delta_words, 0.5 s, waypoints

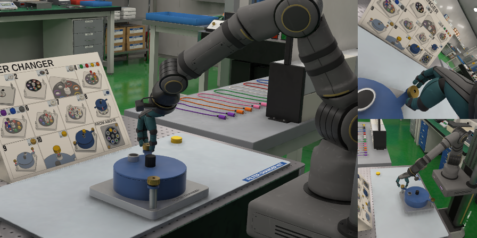R -58 437 1390, 1 100 -1, -43 1 90, 34, tips 12 16 104, 20 62 105, 6 63 106. Base. Camera 537, 1 26 97, 100 -4 0

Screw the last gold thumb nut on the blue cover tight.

R right 0 ccw 45 open 1t500499500i500500500m500500500 B500500500
